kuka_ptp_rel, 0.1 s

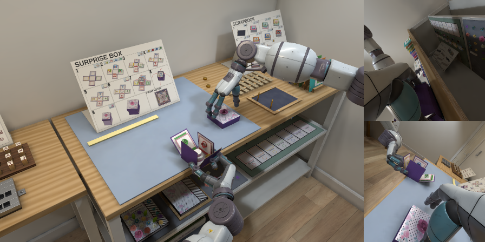R joints 126 50 -86 73 122 -77 -66, 842 -304 886, 0 -1 -100, 8 100 -1, 118, tips 22 -11 153, 30 127 154, 6 127 154. L joints 72 38 -62 129 -19 -38 -25, 703 -54 851, 100 -5 1, 5 100 -1, 58, tips 21 -4 153, 21 -111 155, 8 -55 91. Torso joints 276. Base. Camera 232 449 1548, 61 -51 -61, -64 -77 0

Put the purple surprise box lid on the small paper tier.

R: PTP_REL {A1 -0.68, A2 0.04, A3 0.13, A4 0.03, A5 -0.24, A6 0.41, A7 -0.30}
R: GRIP(118.2)
L: GRIP(55.3)
